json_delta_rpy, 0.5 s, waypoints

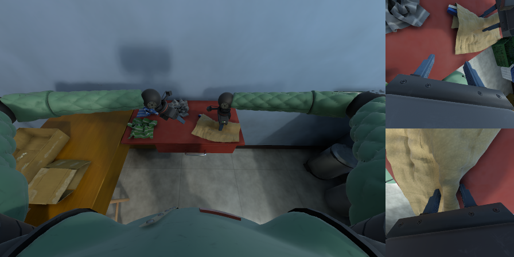R 669 -178 783, 1 0 -100, 100 -1 1, 46. L 632 82 883, 17 -50 -85, -65 -71 28, 70. Base. Head 0 52. Camera 139 0 1433, 61 0 -79, 0 -100 0

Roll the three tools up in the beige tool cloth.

{"right": {"position": {"x": -12.6, "y": 0.9, "z": 106.0}, "rotation": {"roll": 0.1, "pitch": -0.1, "yaw": -31.4}}, "left": {"position": {"x": 0.0, "y": 0.1, "z": -0.1}}, "head": {"pan": 0.1, "tilt": -0.1}}
